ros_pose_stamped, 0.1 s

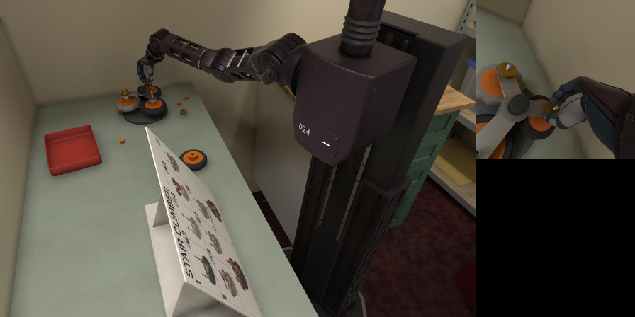R 166 -777 103, 0 1 -100, 24 -97 -1, 18, tips 15 25 104, 20 55 105, 5 56 105, -8 33 51, -18 33 46. Base. Camera 629 371 746, -47 -60 -65, -80 61 2
pose: {position: {x: 0.1664, y: -0.7773, z: 0.1030}, orientation: {x: -0.992, y: -0.122, z: 0.002, w: 0.006}}
gripper: {position: 0.0183}
thumb: {thumb_x: 0.0148, thumb_y: 0.0249, thumb_z: 0.1040}
index: {index_x: 0.0197, index_y: 0.0554, index_z: 0.1046}
middle: {middle_x: 0.0049, middle_y: 0.0561, middle_z: 0.1048}
ring: {ring_x: -0.0079, ring_y: 0.0334, ring_z: 0.0513}
little: {little_x: -0.0176, little_y: 0.0331, little_z: 0.0462}
base: {forward: 0.0000, left: 0.0000, turn_left: 0.000}

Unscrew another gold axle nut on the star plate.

pose: {position: {x: 0.1655, y: -0.7784, z: 0.1037}, orientation: {x: -0.945, y: -0.327, z: 0.000, w: 0.002}}
gripper: {position: 0.0031}
thumb: {thumb_x: 0.0137, thumb_y: 0.0416, thumb_z: 0.0982}
index: {index_x: 0.0188, index_y: 0.0480, index_z: 0.1027}
middle: {middle_x: 0.0045, middle_y: 0.0479, middle_z: 0.1020}
ring: {ring_x: -0.0079, ring_y: 0.0335, ring_z: 0.0499}
little: {little_x: -0.0174, little_y: 0.0331, little_z: 0.0451}
